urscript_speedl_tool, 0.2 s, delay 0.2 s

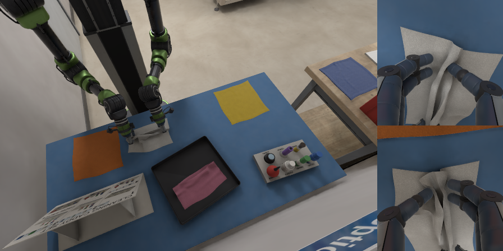R -334 891 404, -1 100 0, -29 0 96, 21, tips 0 -20 146, 12 18 147, -12 18 147. L -172 891 465, 0 100 0, 42 0 -91, 21, tips 0 20 145, 12 -18 146, -12 -18 147. Base. Camera 1738, -2 88 47, 100 3 0

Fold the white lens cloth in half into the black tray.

speedl(in_tool([-0.001, 0.002, -0.003, 0.00, 0.00, 0.00]), a=5) # right
rq_move(188) # right
set_thumb([0.000, -0.015, 0.000]) # right
set_index([0.000, 0.014, 0.000]) # right
set_middle([0.000, 0.012, 0.000]) # right
speedl(in_tool([0.000, -0.008, -0.005, 0.02, 0.01, 0.00]), a=5) # left
rq_move(188) # left
set_thumb([0.000, 0.012, 0.000]) # left
set_index([0.000, -0.014, 0.000]) # left
set_middle([0.000, -0.012, 0.000]) # left
set_base([0.000, 0.000, 0.00])
